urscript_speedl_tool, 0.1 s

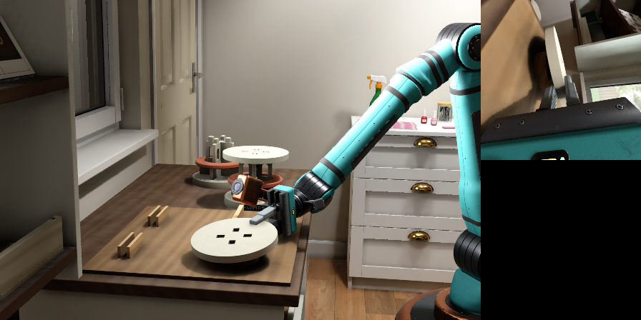R 40 449 1405, -65 16 -74, -11 -99 -12, 16. Camera 515, 0 21 98, 100 -1 0

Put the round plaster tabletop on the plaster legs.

speedl(in_tool([-0.057, 0.177, -0.090, 0.00, 0.00, 0.00]), a=5)
rq_move(255)
